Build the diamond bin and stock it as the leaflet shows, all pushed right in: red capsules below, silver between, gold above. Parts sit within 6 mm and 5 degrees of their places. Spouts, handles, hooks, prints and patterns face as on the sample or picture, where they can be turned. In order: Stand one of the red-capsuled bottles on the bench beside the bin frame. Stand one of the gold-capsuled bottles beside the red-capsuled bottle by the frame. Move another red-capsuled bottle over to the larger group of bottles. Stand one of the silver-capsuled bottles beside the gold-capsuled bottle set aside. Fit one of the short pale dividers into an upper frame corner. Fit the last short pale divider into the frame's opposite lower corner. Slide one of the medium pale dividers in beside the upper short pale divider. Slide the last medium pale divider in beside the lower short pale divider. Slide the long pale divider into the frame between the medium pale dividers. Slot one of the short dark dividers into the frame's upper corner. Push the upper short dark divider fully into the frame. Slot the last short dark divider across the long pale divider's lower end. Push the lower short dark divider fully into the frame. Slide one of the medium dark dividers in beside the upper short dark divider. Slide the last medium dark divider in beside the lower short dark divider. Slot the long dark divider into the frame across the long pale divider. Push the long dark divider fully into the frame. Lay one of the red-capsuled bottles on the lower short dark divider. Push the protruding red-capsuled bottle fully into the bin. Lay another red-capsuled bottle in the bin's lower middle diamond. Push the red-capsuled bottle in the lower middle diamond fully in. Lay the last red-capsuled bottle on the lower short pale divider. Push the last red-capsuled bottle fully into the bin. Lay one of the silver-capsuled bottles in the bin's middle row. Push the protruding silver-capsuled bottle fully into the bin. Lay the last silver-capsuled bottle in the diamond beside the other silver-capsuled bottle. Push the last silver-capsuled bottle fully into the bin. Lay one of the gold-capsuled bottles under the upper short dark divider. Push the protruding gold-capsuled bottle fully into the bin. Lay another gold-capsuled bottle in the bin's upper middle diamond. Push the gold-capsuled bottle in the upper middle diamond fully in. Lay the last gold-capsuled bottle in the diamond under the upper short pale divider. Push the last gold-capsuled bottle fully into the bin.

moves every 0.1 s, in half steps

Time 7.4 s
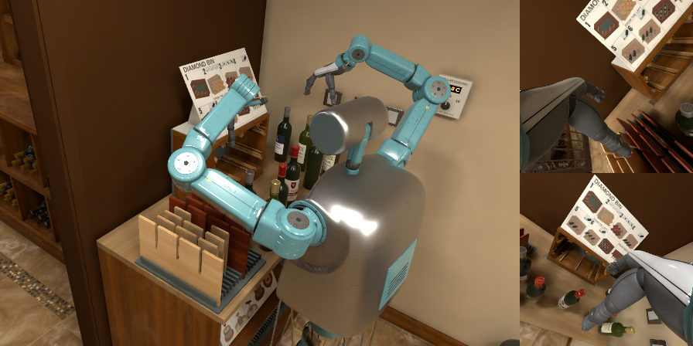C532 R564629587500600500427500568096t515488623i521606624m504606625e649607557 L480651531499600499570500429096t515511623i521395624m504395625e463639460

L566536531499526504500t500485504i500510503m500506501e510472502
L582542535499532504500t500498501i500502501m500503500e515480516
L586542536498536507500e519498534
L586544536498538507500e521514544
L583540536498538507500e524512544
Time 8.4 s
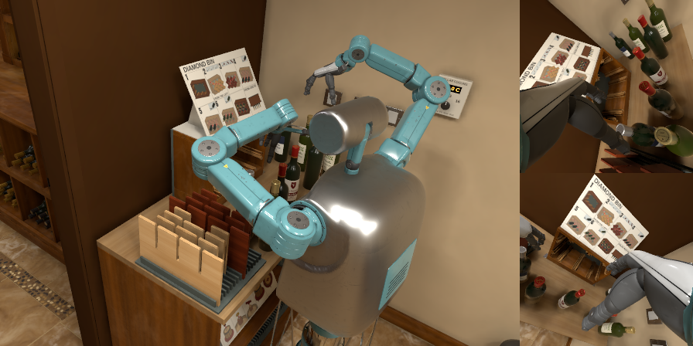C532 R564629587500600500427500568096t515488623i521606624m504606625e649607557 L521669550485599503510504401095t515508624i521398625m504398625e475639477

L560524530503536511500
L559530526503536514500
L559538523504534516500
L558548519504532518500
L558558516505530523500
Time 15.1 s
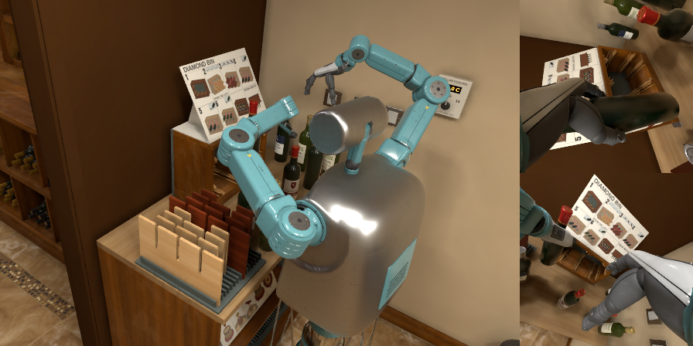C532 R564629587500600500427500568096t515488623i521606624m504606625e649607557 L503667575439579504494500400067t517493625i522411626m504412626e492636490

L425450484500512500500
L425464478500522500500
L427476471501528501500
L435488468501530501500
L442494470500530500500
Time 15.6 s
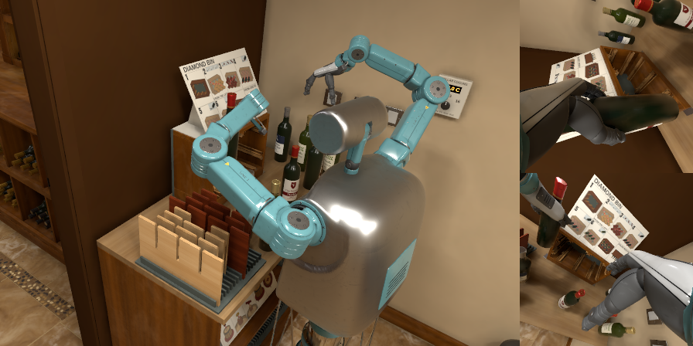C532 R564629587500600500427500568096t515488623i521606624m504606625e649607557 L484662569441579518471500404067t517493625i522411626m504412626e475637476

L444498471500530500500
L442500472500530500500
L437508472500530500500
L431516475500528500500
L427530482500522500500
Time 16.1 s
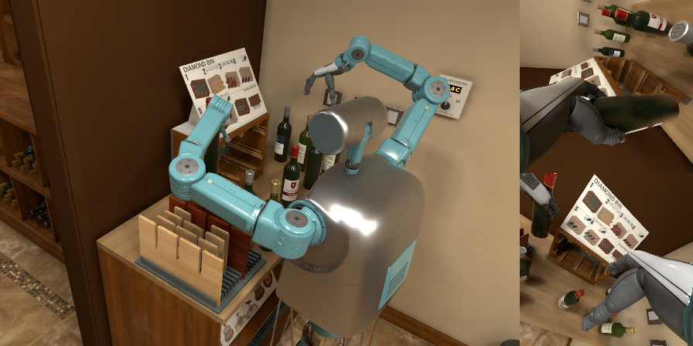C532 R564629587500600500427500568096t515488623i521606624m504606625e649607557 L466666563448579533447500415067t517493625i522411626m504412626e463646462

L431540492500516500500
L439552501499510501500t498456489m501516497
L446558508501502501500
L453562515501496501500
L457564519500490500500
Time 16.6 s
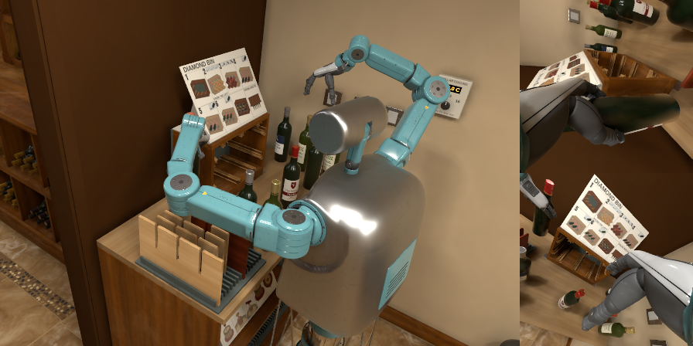C532 R564629587500600500427500568096t515488623i521606624m504606625e649607557 L450683565450579534444500417067t515493625i522411626m505411626e461657459

L462566524500488500500
L464568526501486501500
L467568526501484501500e517526531
L467568526500484500500e522524534
L467568526500484500500e528526540
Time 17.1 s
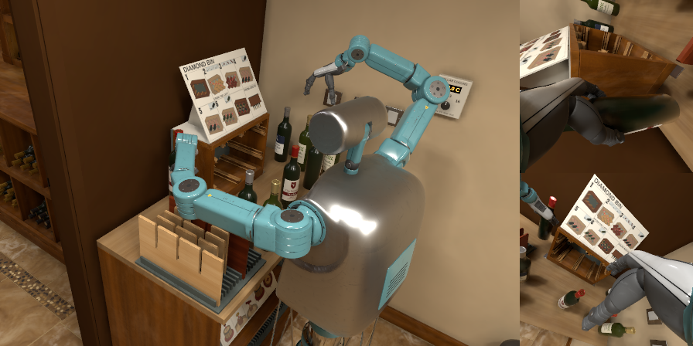C532 R564629587500600500427500568096t515488623i521606624m504606625e649607557 L439704572446580527456500410067t515493625i522411626m505411626e465666467

L470568527501484501500e532530541
L473564524501486501500e536526543
L479560518501490501500e538524544
L489552511501494501500t501456490e532520533
L497540506e522518523
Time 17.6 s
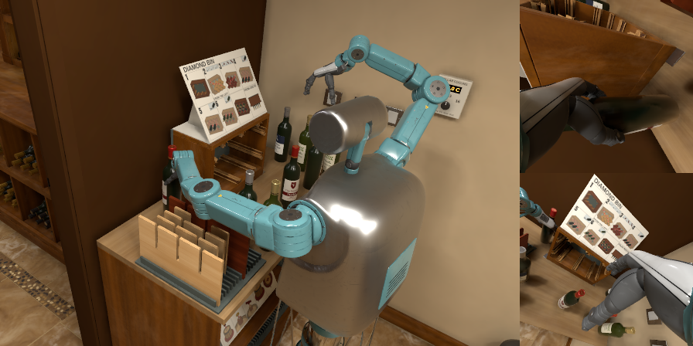C532 R564629587500600500427500568096t515488623i521606624m504606625e649607557 L432723576443579522465500406067t515493625i522411626m505411626e475673478

L503518503e510510513
Le503502506
hold
hold
hold
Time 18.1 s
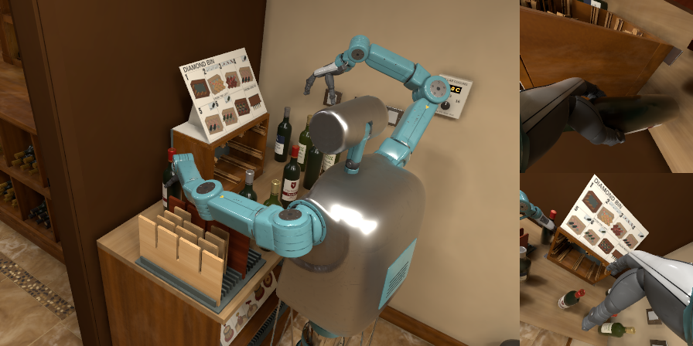C532 R564629587500600500427500568096t515488623i521606624m504606625e649607557 L432725577443579522465500406067t516493625i522411626m505411626e477675479

hold
hold
hold
L503488500
hold
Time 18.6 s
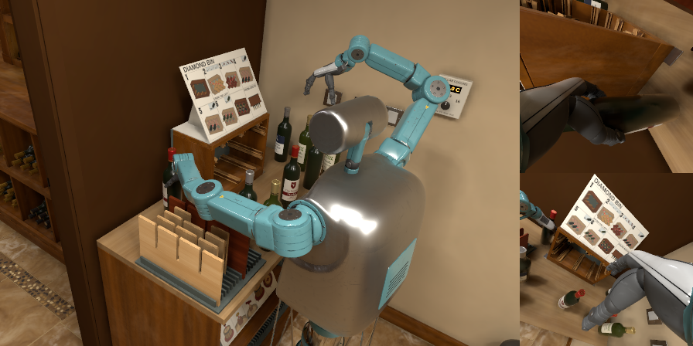C532 R564630587500600500427500568096t515488623i521606624m504606625e649607557 L432724577443579522465500406067t516493625i522411626m505411626e477675479

hold
Lt502456490
hold
hold
L503496500
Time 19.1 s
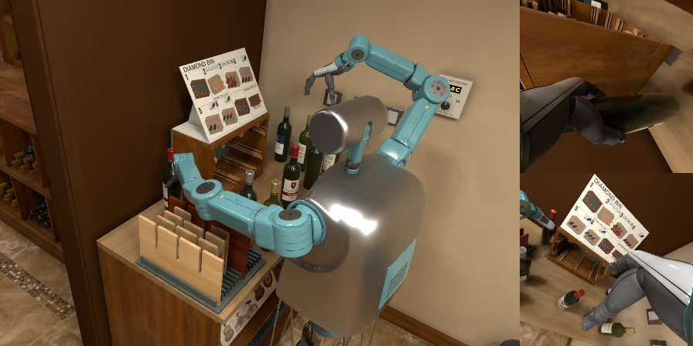C532 R564629587500600500427500568096t515488623i521606624m504606625e649607557 L432724577443579522465500406067t517494625i522411626m505412626e477675479

L503502500
L503504500
L501504499
L501504499
L501504499
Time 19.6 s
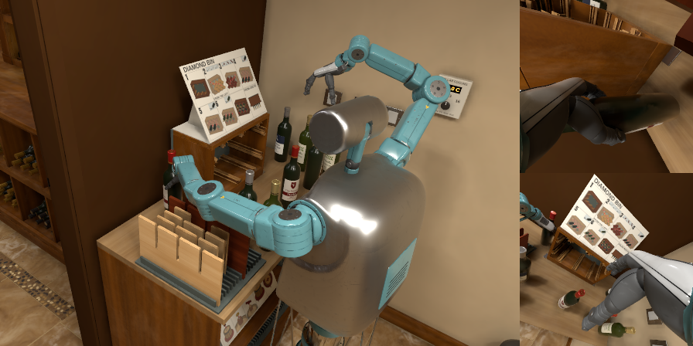C532 R564629587500600500427500568096t515488623i521606624m504606625e649607557 L432727577443579522465501406067t517493625i522411626m505412625e478676480

L501508499
L501492499
hold
hold
hold
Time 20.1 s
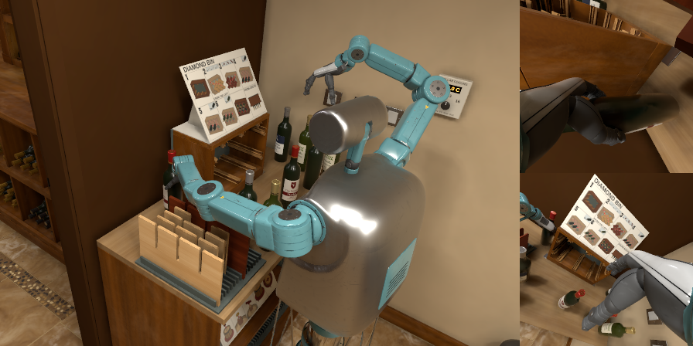C532 R564630587500600500427500568096t515488623i521606624m504606625e649607557 L432727577443579522465500406067t516493625i522411626m505412625e477676480

hold
hold
L500498500t500477498i499515500m500508499
Lt501500500i500501500m500501500
L501498499t500501500i500499500m500499500
Lt500501500i500498500m500498500
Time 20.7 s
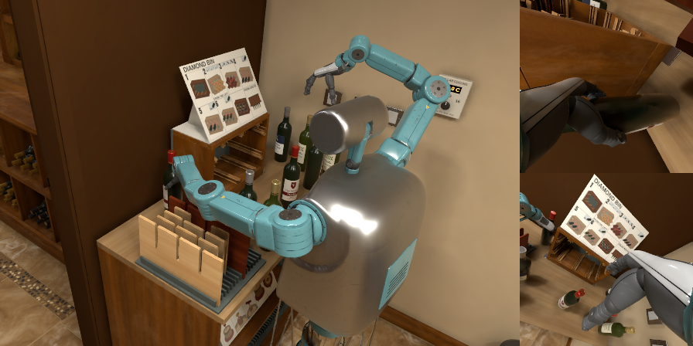C532 R564629587500600500427500568096t515488623i521606624m504606625e649607557 L432726577443579522465501406071t517496625i522410626m505410626e478676480

Lt499501500i500498500m500498500
Lt500502500i500498500m500498500
Lt499509499i499492500m500492500
Lt499512499i499486498m500485499
Lt499512499m499486499
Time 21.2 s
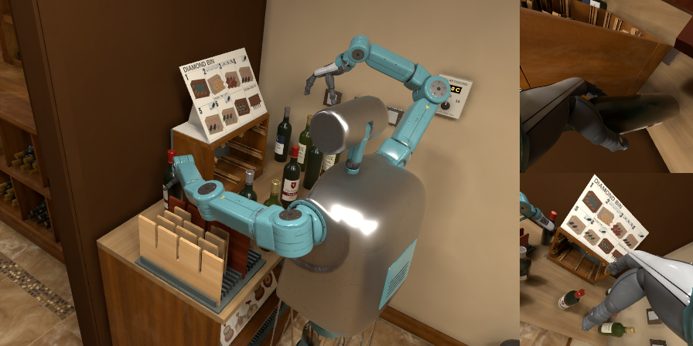C532 R564629587500600500427500568096t515488623i521606624m504606625e649607557 L432726577443579522465501406093t516506624i521397625m505398625e478676480

Lt499506500i500495499m499494500
Li500501500m499501500
Li500503501m500504500
Li500503501
hold
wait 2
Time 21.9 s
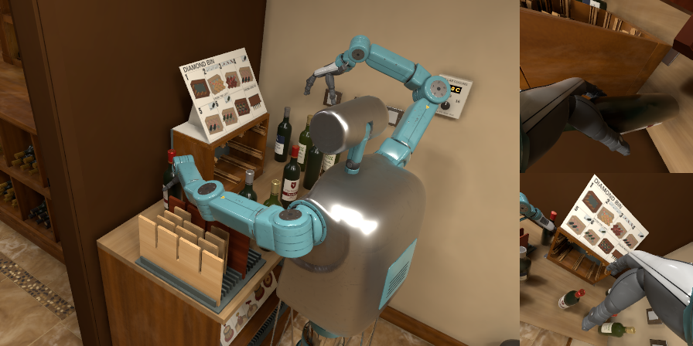C532 R564629587500600500427500568096t515488623i521606624m504606625e649607557 L432726577443579522465500406096t515509624i521397625m504397625e478676480

hold
L500502500
L500504500
hold
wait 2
L513480496
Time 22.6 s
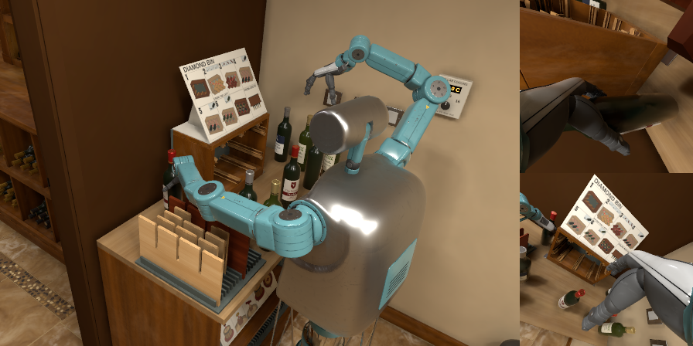C532 R564629587500600500427500568096t515488623i521606624m504606625e649607557 L432727577443579522465501406096t515509624i521397625m504397625e478676480

L527460490
L537444483
L546436478499500499500
L547438462496504499500
L545444445496510499500
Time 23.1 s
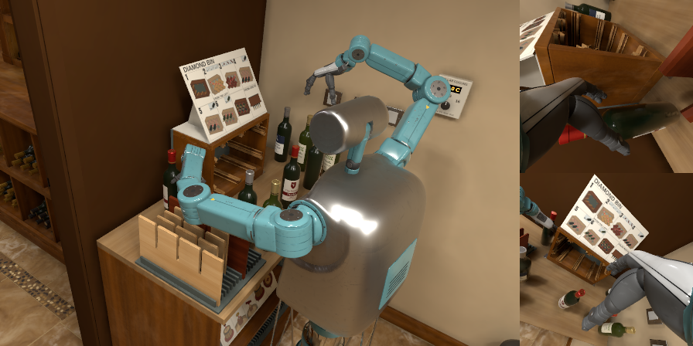C532 R564629587500600500427500568096t515488623i521606624m504606625e649607557 L443713571443579522464499407096t515509624i521397625m504397625e467671468

L539460423493518496500e453478420
L538474407492526494500
L544484404490530493500
L552488407490530490500
L562492414489532489500
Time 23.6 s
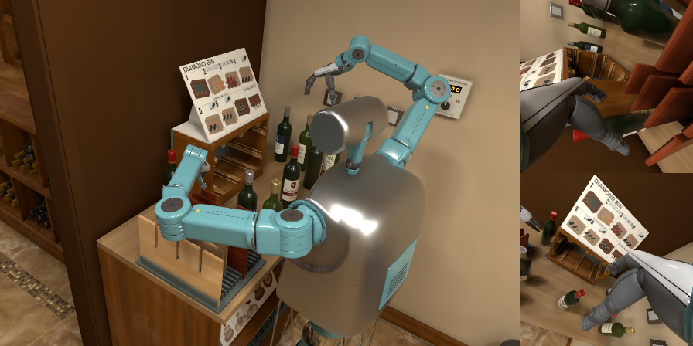C532 R564629587500600500427500568096t515488623i521606624m504606625e649607557 L455706548452583528444496417096t515509624i521397625m504397625e456668445

L570494423490534487500
L577498433492536486500e492498449
L583502439493536484500e496502462
L588504447495534486500e498504469
L594504456499534487500
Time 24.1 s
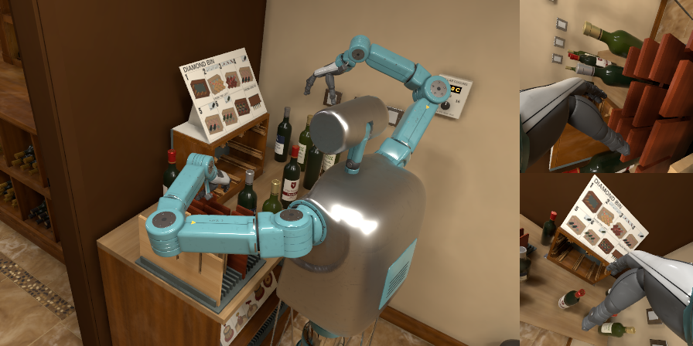C532 R564629587500600500427500568096t515488623i521606624m504606625e649607557 L477705530472590534421498439096t515509624i521397625m504397625e454668432

L598504463502534490500
L599502467503532494500
L602502473506530497500
L605502479508530500500
L605500484511528503500
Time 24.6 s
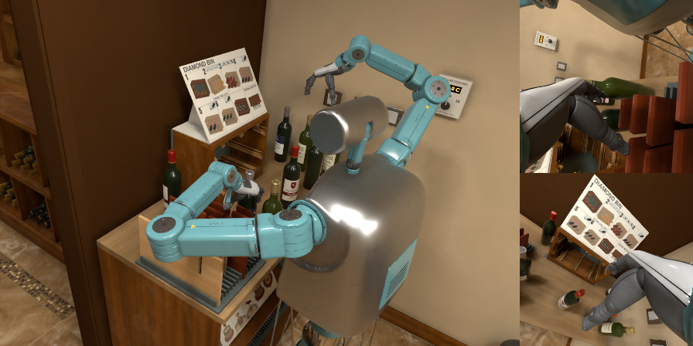C532 R564629587500600500427500568096t515488623i521606624m504606625e649607557 L505706522486589544407503465096t515509624i521397625m504397625e455672433

L603500489514528506500e505508537
L602504493515526507500e508508548
L595508500517522509500
L565518512513516504500
L534526520507510502500
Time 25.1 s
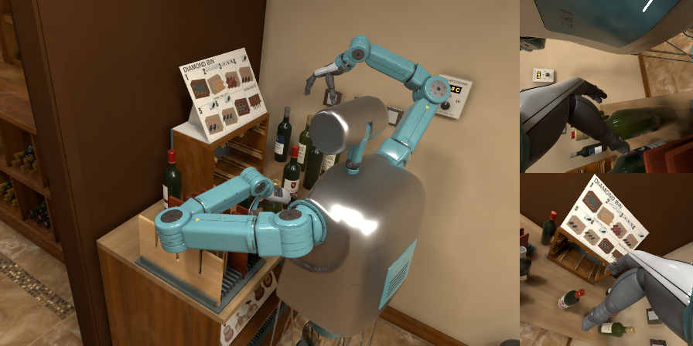C532 R564629587500600500427500568096t515488623i521606624m504606625e649607557 L530708523492581558401500485096t515509624i521397625m504397625e458676445

L511520514
hold
L500502500
hold
hold
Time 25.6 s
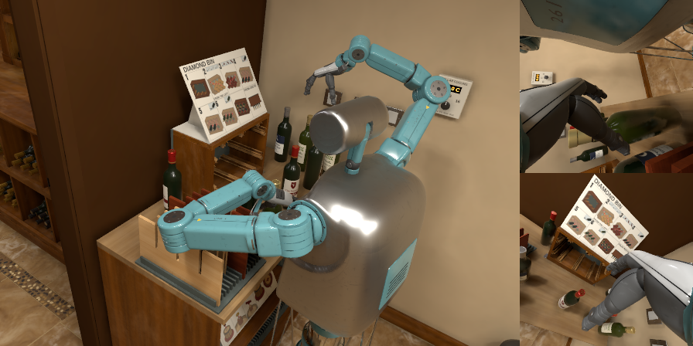C532 R564629587500600500427500568096t515488623i521606624m504606625e649607557 L531710524493580559401500487096t515509624i521397625m504397625e459678447

hold
L497514511
L495530521501500501500
L495538527
L495540530
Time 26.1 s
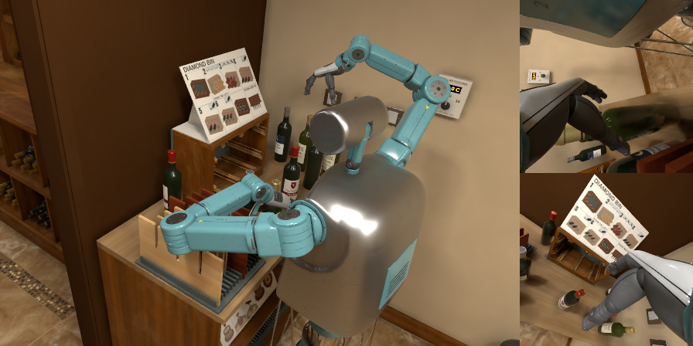C532 R564629587500600500427500568096t515488623i521606624m504606625e649607557 L530717529492580560401500487096t515509624i521397625m504397625e460681448

L497540531
L495540530
L495538527
L497534523
L498518513
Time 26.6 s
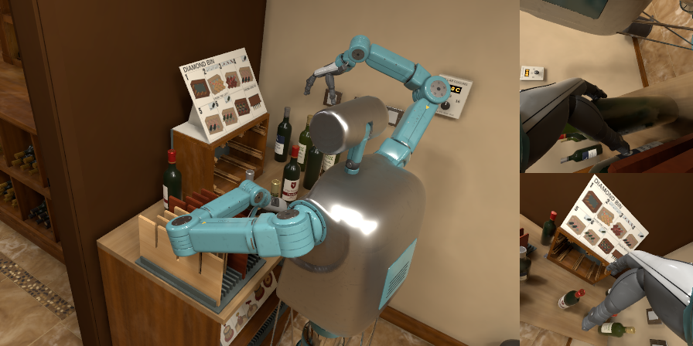C532 R564629587500600500427500568096t515488623i521606624m504606625e649607557 L529727536492580560401500487096t515509624i521397625m504397625e463686452

L499506504
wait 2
Lt500497500i500504500m500503500
Lt500494500i500506500m500506500
Li500506500
Lt500495500i500505500m500506500
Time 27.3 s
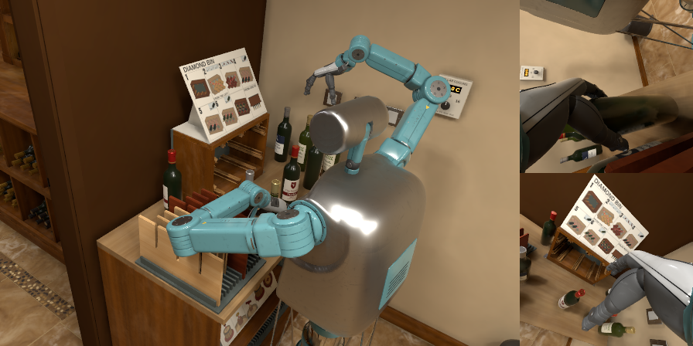C532 R564629587500600500427500568096t515488623i521606624m504606625e649607557 L529727536492580560401500487086t515504624i521403625m504402625e463686452

Lt500494500i500506500m500506500
Lt500494500i500506500m500505500
Lt500494500i500505500m500505500
Lt500494500i500501500m500505500
Lt500494500m500505500
Lt500498500i500502500m500501500
Lt501483500i500513500m500505500
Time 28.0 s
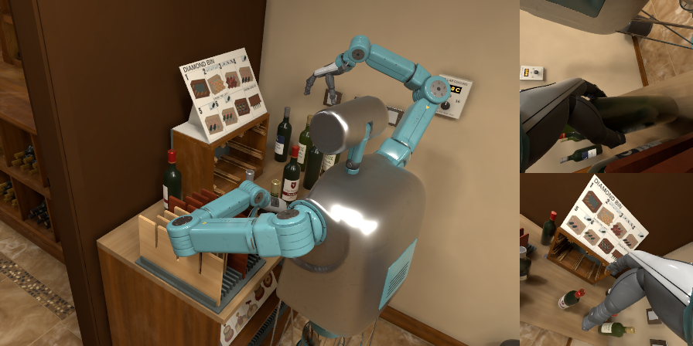C532 R564629587500600500427500568096t515488623i521606624m504606625e649607557 L529727536492580560401500487069t515494624i521410625m504410625e463686452

Lt502467496i499524499m500511499
Lt503455491i499531497m500516498
hold
Lt503455490i499531496m500517498
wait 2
L500480500
L501458501
L503436506
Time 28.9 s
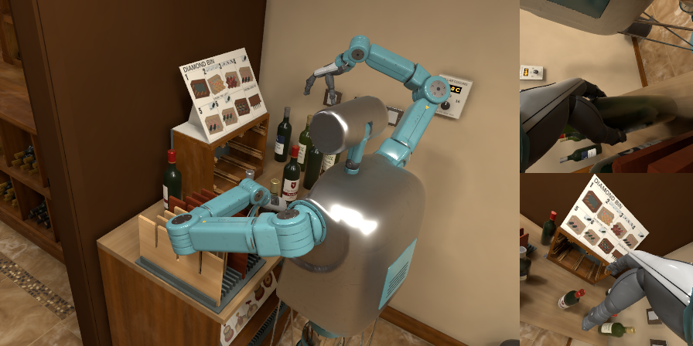C532 R564630587500600500427500568096t515488623i521606624m504606625e649607557 L529724537492580559401499487067t518494625i522411625m504412626e463684453

L504424504
L503408503501498499500
L501402504500496500500t499454489m501515497
L501402507500496500500
L503406509501496499500
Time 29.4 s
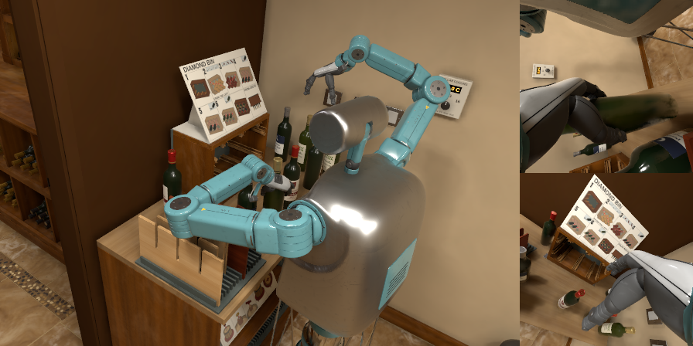C532 R564629587500600500427500568096t515488623i521606624m504606625e649607557 L529702538491580559401500485067t518494625i522411625m504412626e461672458

L503406509501496499500t498455489
L503406509500496500500
L501404507500496500500e504440518
L501404507500496500500e504438513
L501406507500496500500e507440513
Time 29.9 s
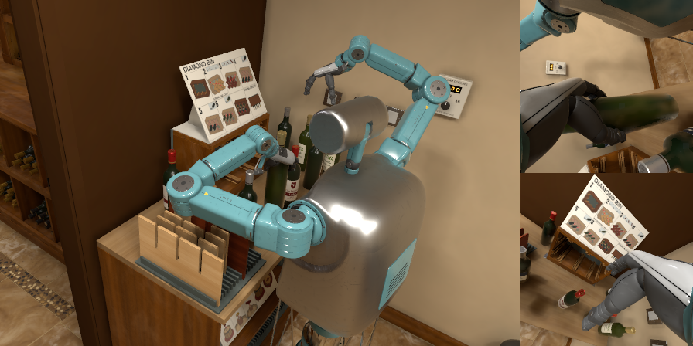C532 R564629587500600500427500568096t515488623i521606624m504606625e649607557 L530678541489580558402500482067t517494625i522411625m505412626e462658463

L500406508503496500500e511444514
L498408510501494499500e511446511
L493406510500494500500e514446511
L483408508500492500500e511448503
Re501494499 L470414510501488501500t498455489e509452497
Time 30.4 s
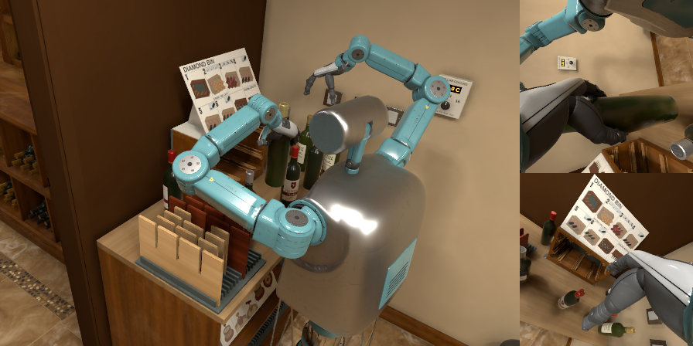C532 R564629587500600500427500568096t515488623i521606624m504606625e649607557 L528654544486581558403500476067t517493625i522411625m505412626e466643466

L453428509501484501500e506460492
L438444511500482500500e497476483
L423462510501480499500e490486476
L418480510501478501500e486494472
L416496506501478501500e483506472
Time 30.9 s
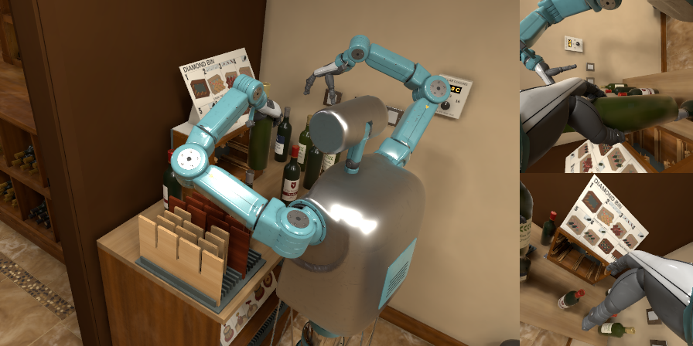C532 R564629587500600500427500568096t515488623i521606624m504606625e649607557 L510643547476580555408500460067t515493625i522411625m505411626e465638462

L416508506500480500500e482512470
L416512506500480500500e483514472
L418514507501480501500e486510474
L419516506501480501500
L421512505500480500500
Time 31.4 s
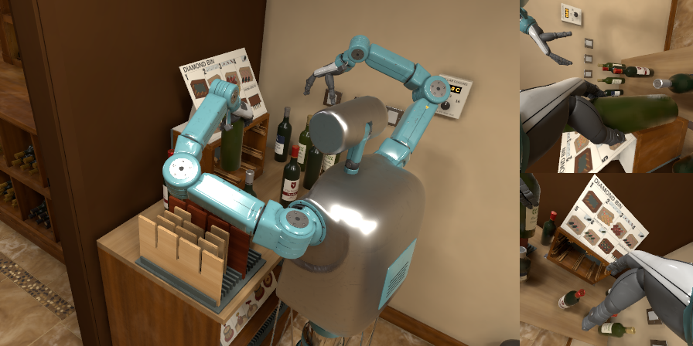C532 R564629587500600500427500568096t515488623i521606624m504606625e649607557 L486648549466580550417500444067t515493625i522411625m505411626e461642455

L419514503500480500500
L418514505501480501500
L419518506501480501500
L422520506500480500500
L424526505500480500500
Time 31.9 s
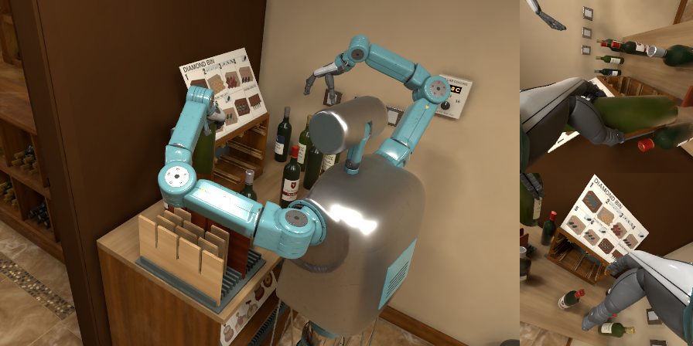C532 R564629587500600500427500568096t515488623i521606624m504606625e649607557 L463654550458580542429500429067t515493625i522411625m505411626e459646452

L426532505500480503500
L431536503500482503500e496514490
L433542503500482500500e497518494
L436546503500482500500e497518494
L442552504501482501500e497522497
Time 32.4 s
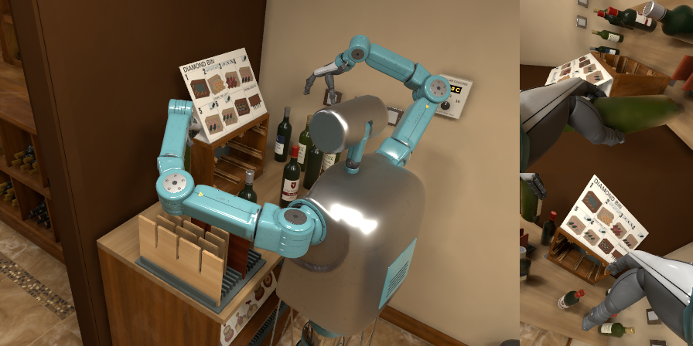C532 R564629587500600500427500568096t515488623i521606624m504606625e649607557 L443667552451580534443500418067t515493625i522411625m505411626e458651451

L446558502501484501500e497528497
L449558502501484501500e499528499
L453564501500484500500e500528500
L458566502500486500500e501528504
L460568502501486501500e501530504
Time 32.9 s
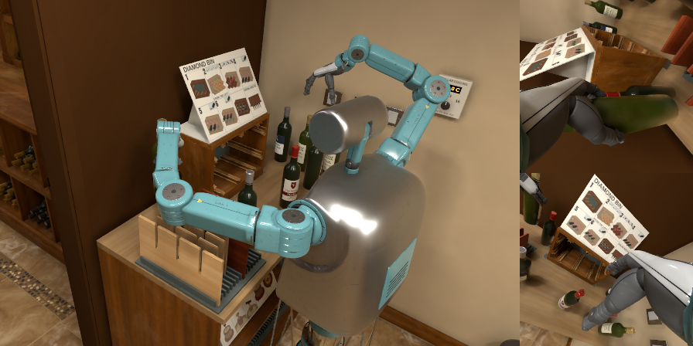C532 R564629587500600500427500568096t515488623i521606624m504606625e649607557 L428686552447580526456500410067t515493625i522411625m505411626e457659451

L460566500501486501500e503532506
L460566500500486500500e506528511
L459566501500486500500t501455489e508528514
L460568502501486501500e510530521
L462568501501488501500e512532521
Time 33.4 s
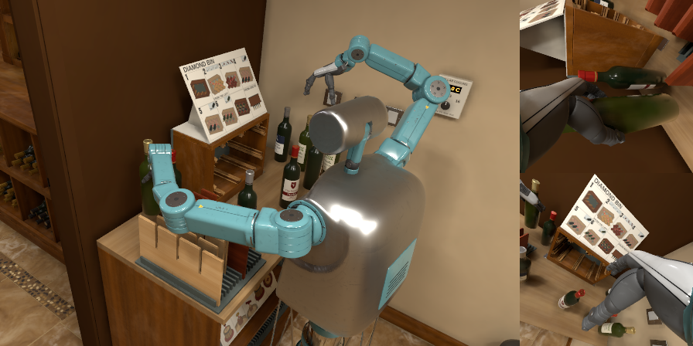C532 R564629587500600500427500568096t515488623i521606624m504606625e649607557 L416707552444580519468500405067t515493625i522411625m505411626e459668455

L467564501501490501500e514526523
L475562500500490503500e514524526
L487552501e512522521
L497540500500498500500e510520513
L500516500e504510507
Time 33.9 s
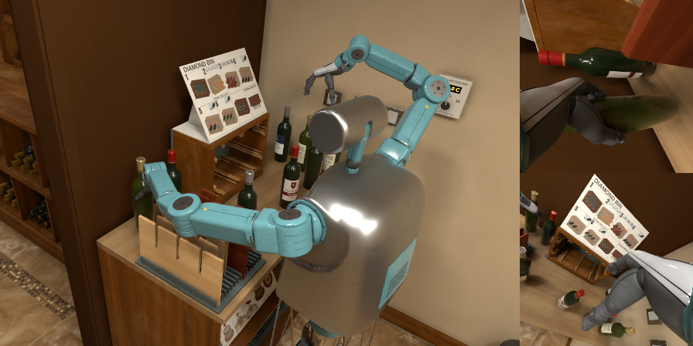C532 R564630587500600500427500568096t515488623i521606624m504606625e649607557 L410724552442580515475499403067t515493625i522411625m505411626e464676460

L503500500e500504503
Le497496500
hold
L501490499
hold
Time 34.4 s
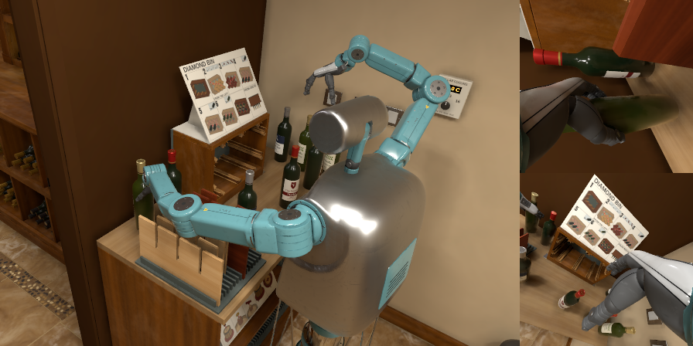C532 R564629587500600500427500568096t515488623i521606624m504606625e649607557 L410725553442580515475500403067t515493625i522411625m505411626e464676461

hold
hold
hold
hold
L503490500
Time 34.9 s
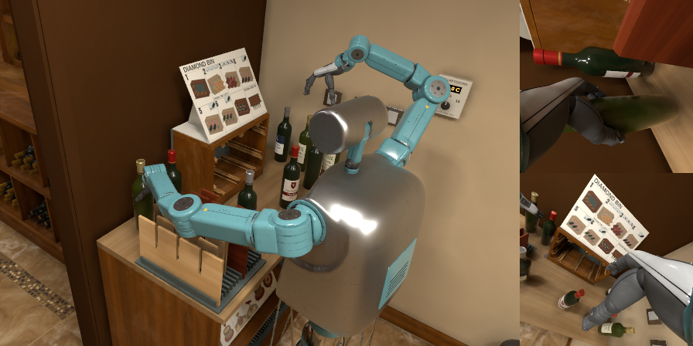C532 R564629587500600500427500568096t515488623i521606624m504606625e649607557 L410725552442580515475500403067t515493625i522411625m505411626e464676461

hold
L503490500
hold
hold
L503494500t502455489
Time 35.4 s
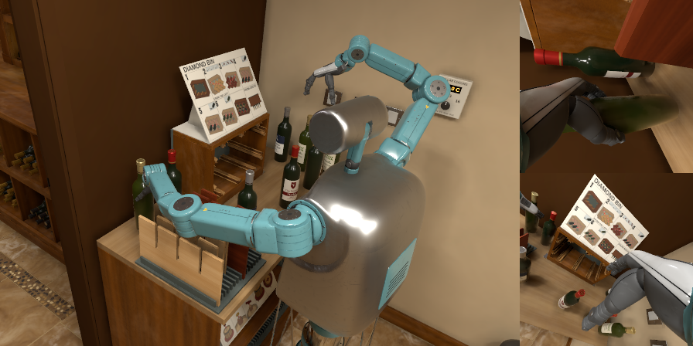C532 R564629587500600500427500568096t515488623i521606624m504606625e649607557 L410725552442580515475500403067t515493625i522411625m505411626e464676461

L503498500
L503502500
L503504500
L503504500
L504506499
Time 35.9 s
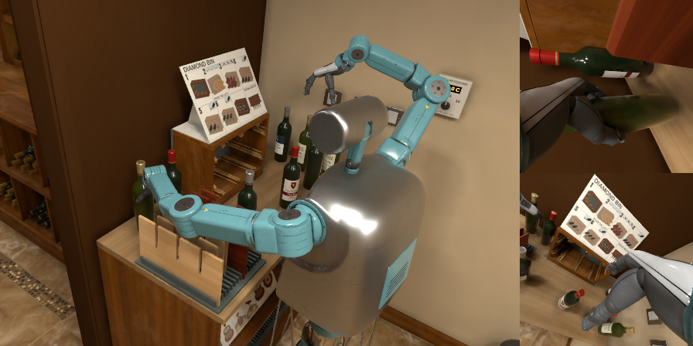C532 R564629587500600500427500568096t515488623i521606624m504606625e649607557 L410727553442580515475500403067t516493625i522411625m505411626e464677461

L503494500
L500492497
hold
hold
hold
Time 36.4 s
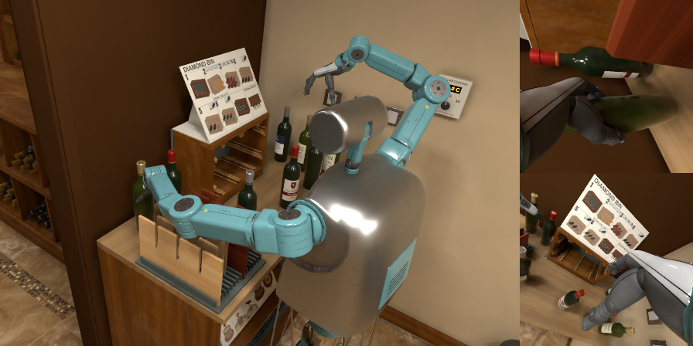C532 R564629587500600500427500568096t515488623i521606624m504606625e649607557 L410727552442580515475500403067t516493625i522411625m505411626e464677461

hold
L500498500t500460492i498529496m501515497
Lt500481499i499513500m500507499
L500498500t501500500i500499500m500499500
Lt500501500
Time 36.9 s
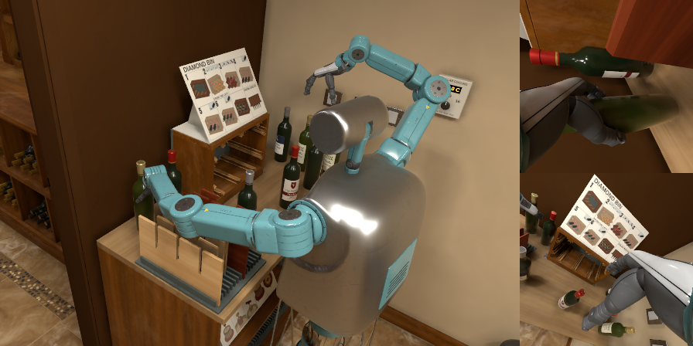C532 R564629587500600500427500568096t515488623i521606624m504606625e649607557 L410726553442580515475500403070t517495625i522410625m505410626e464677461

Lt500501500i500498500m500498500
Lt499501500i500499500m500498500
Lt499503500i500497500m500496500
Lt499510499i499491500m500491500
L501502499t499513499i499488499m500487500
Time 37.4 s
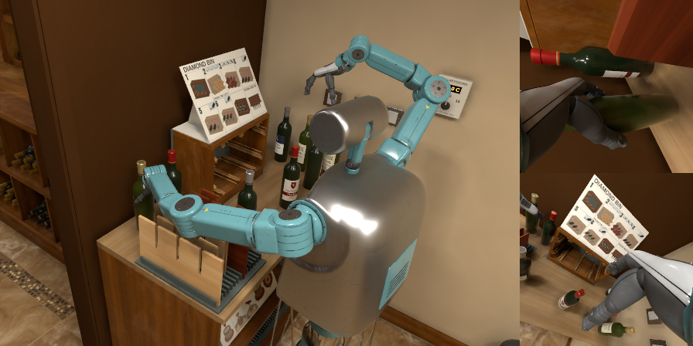C532 R564629587500600500427500568096t515488623i521606624m504606625e649607557 L410726553442580515475500403084t516502624i522402626m505403626e464677461

Li499492499
Lt499505500i500496500m499495500
Li500500501m499501499
Li500502501
Lm500502500
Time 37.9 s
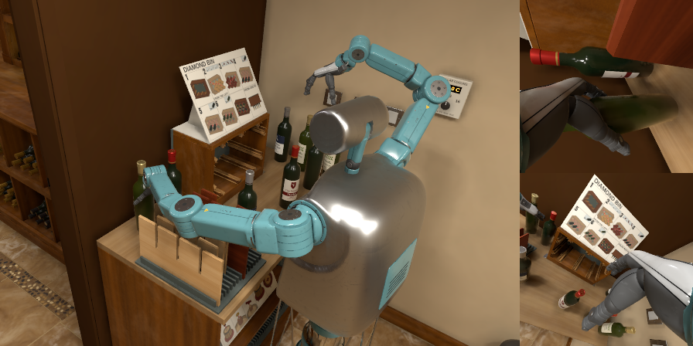C532 R564629587500600500427500568096t515488623i521606624m504606625e649607557 L410726552442580515475500403096t515509624i521397625m504397625e464677461

Lt500499500
hold
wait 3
L500502500
hold
hold
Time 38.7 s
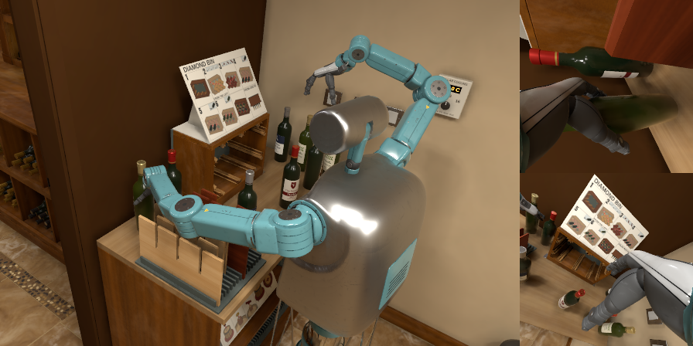C532 R564629587500600500427500568096t515488623i521606624m504606625e649607557 L410727552442580515475500403095t515508624i521398625m504398625e464677461

R510510490507498502500t500501500i500499500m500499500 L501498499
R521524482514496506500t500503501i500498501 L504494499
R529546478520490512500t500515504i500491503m500494501 L507490499
R527568479520484514500t500502501i500498501m500497500 L507490499
R510586493510476516500 L507490499
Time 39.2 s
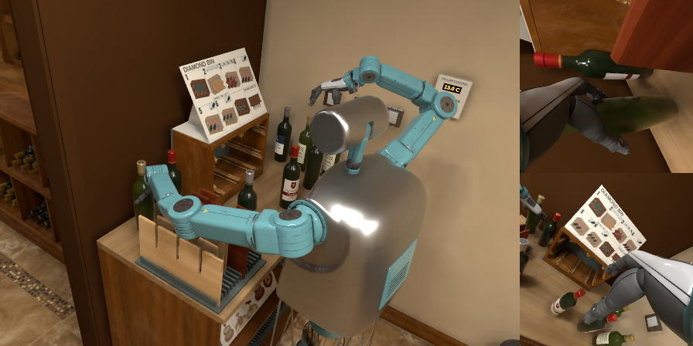C532 R569641583490599513421484560091t515495625i521600626m504602626e660621560 L411725552442580515475500403095t515508624i521398625m504398625e463677460

R490596510500470514500 L507488499
R474598525490468510500 L509486497
R466594534484468507500 L511484497
R463592536486472503500 L513484496
R461594535490476498500e473570524 L513484496
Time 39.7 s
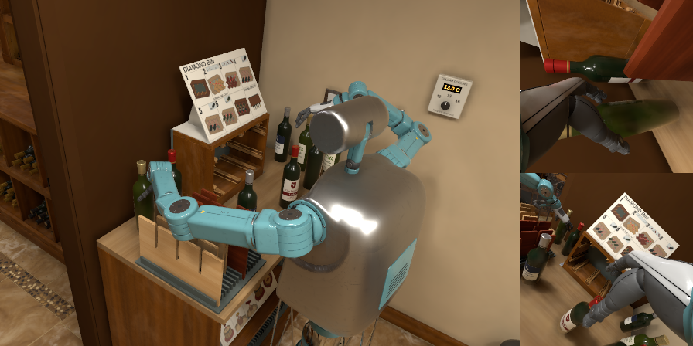C532 R561667590481598499409483537096t515492624i521602625m504603625e657657576 L414721551442580515475500403095t515508624i521398625m504398625e461675456

R460594528499480493500e466562522 L511482494
R459592521509486489500e452564525 L513482496
R464582512520496483500 L511482497
R472570502529502481500 L511482497
R480552494531506481500 L514480497
